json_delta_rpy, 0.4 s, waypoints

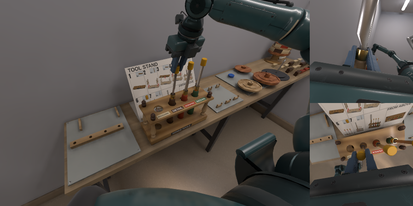R 474 -296 299, 27 2 -96, 6 -100 0, 21. L 335 342 506, 46 -83 32, -87 -48 1, 26. Base. Head -25 42. Camera 105 -35 524, 67 -31 -67, -42 -91 0

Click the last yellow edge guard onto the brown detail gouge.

{"right": {"position": {"x": 2.4, "y": -0.5, "z": -1.0}, "rotation": {"roll": 0.0, "pitch": 0.1, "yaw": 0.0}, "grip": 0.00}, "left": {"position": {"x": 0.1, "y": -0.7, "z": 0.7}, "rotation": {"roll": -0.1, "pitch": -0.1, "yaw": 0.0}, "grip": 0.00}, "base": {"forward": 0.0, "left": -0.1, "turn_left": 0.0}}
